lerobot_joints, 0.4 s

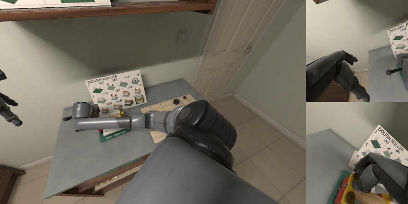R joints 34 20 -40 83 1 -87 77, 649 -146 135, 0 1 -100, 83 -56 0, 25, tips 14 26 122, 25 68 124, 6 67 123, -14 42 56. L joints 92 57 -67 92 -107 79 -124, 604 58 431, 0 0 -100, -100 0 0, 96, tips 17 13 122, 29 -106 123, 6 -107 125, -18 -107 121. Torso joints 756. Base. Head -53 47. Camera 98 -63 711, 41 -54 -73, -80 -61 0
{"right_j1.pos": 33.8, "right_j2.pos": 20.4, "right_j3.pos": -39.9, "right_j4.pos": 83.2, "right_j5.pos": 1.2, "right_j6.pos": -87.0, "right_j7.pos": 77.3, "right_grip.pos": 26, "right_thumb_x.pos": 14.4, "right_thumb_y.pos": 26.2, "right_thumb_z.pos": 122.4, "right_index_x.pos": 25.4, "right_index_y.pos": 68.0, "right_index_z.pos": 124.2, "right_middle_x.pos": 5.6, "right_middle_y.pos": 66.8, "right_middle_z.pos": 123.4, "right_ring_x.pos": -13.5, "right_ring_y.pos": 42.5, "right_ring_z.pos": 56.4, "left_j1.pos": 92.0, "left_j2.pos": 57.4, "left_j3.pos": -66.9, "left_j4.pos": 92.0, "left_j5.pos": -107.3, "left_j6.pos": 79.0, "left_j7.pos": -124.0, "left_grip.pos": 100, "left_thumb_x.pos": 16.9, "left_thumb_y.pos": 12.6, "left_thumb_z.pos": 122.0, "left_index_x.pos": 29.1, "left_index_y.pos": -106.0, "left_index_z.pos": 123.5, "left_middle_x.pos": 5.6, "left_middle_y.pos": -106.9, "left_middle_z.pos": 124.6, "left_ring_x.pos": -18.0, "left_ring_y.pos": -107.0, "left_ring_z.pos": 121.0, "t1.pos": 756.1, "forward.pos": 0.0, "left.pos": 0.0, "turn_left.pos": 0.0, "pan.pos": -52.7, "tilt.pos": 47.0}

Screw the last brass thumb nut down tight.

{"right_j1.pos": 31.8, "right_j2.pos": 36.5, "right_j3.pos": -39.8, "right_j4.pos": 92.6, "right_j5.pos": 32.2, "right_j6.pos": -60.5, "right_j7.pos": 27.9, "right_grip.pos": 29, "right_thumb_x.pos": 16.3, "right_thumb_y.pos": 24.7, "right_thumb_z.pos": 123.2, "right_index_x.pos": 25.2, "right_index_y.pos": 68.4, "right_index_z.pos": 124.1, "right_middle_x.pos": 5.6, "right_middle_y.pos": 69.2, "right_middle_z.pos": 124.3, "right_ring_x.pos": -13.5, "right_ring_y.pos": 42.1, "right_ring_z.pos": 63.1, "left_j1.pos": 92.0, "left_j2.pos": 57.4, "left_j3.pos": -66.9, "left_j4.pos": 91.9, "left_j5.pos": -107.3, "left_j6.pos": 79.0, "left_j7.pos": -124.1, "left_grip.pos": 100, "left_thumb_x.pos": 16.8, "left_thumb_y.pos": 12.6, "left_thumb_z.pos": 122.0, "left_index_x.pos": 29.1, "left_index_y.pos": -106.0, "left_index_z.pos": 123.5, "left_middle_x.pos": 5.6, "left_middle_y.pos": -106.9, "left_middle_z.pos": 124.6, "left_ring_x.pos": -18.0, "left_ring_y.pos": -107.0, "left_ring_z.pos": 121.0, "t1.pos": 755.9, "forward.pos": -0.2, "left.pos": 0.0, "turn_left.pos": 0.0, "pan.pos": -52.7, "tilt.pos": 47.0}
